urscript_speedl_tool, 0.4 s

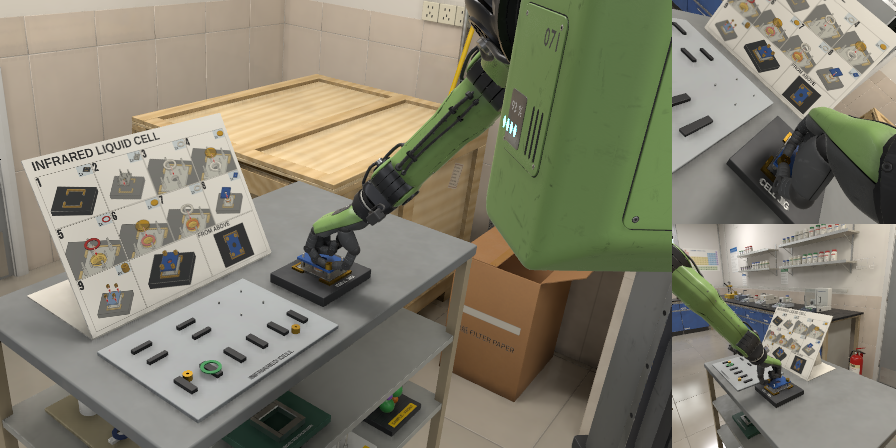R 31 613 1112, 0 100 0, -91 0 41, 3, tips 17 34 106, 18 58 108, 7 44 69, -10 42 62. Base. Camera 658, 3 42 91, 100 -7 0

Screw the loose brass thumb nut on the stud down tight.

speedl(in_tool([0.001, -0.001, 0.000, 0.00, 0.00, 0.00]), a=5)
rq_move(236)
set_thumb([-0.011, -0.019, 0.007])
set_index([0.008, 0.026, 0.006])
set_middle([0.000, 0.000, 0.000])
set_ring([0.000, 0.000, 0.000])
set_base([0.000, 0.000, 0.000])
